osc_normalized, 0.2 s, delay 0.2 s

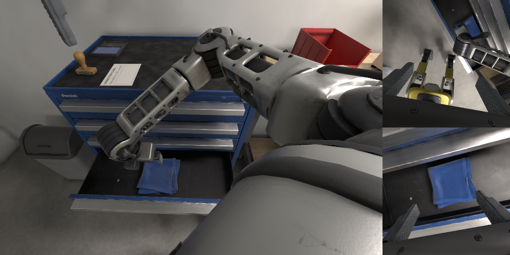R 415 -133 788, 24 -24 -94, -71 -70 0, 100. L 340 -27 1197, 0 0 -100, 0 -100 0, 110. Camera 97 -54 1259, 49 -46 -74, -68 -73 0

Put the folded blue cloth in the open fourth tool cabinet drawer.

[-0.029, -0.062, -0.103, -0.006, -0.015, -0.001, -0.46, 0.000, 0.000, 0.000, 0.000, 0.000, 0.000, -1.00]
